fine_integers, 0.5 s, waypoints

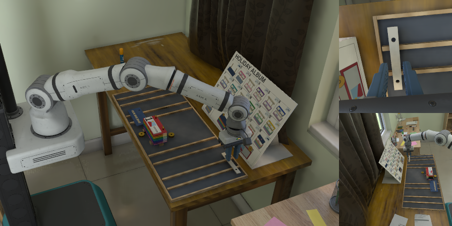R 645 -447 53, -1 0 -100, -100 1 1, 22. Camera -32 -1389 1112, 32 73 -60, 92 -40 1
64530,-44715,5331,22128,-22277,-118,2214

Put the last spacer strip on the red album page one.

64485,-44573,3000,22125,-22278,-103,2214
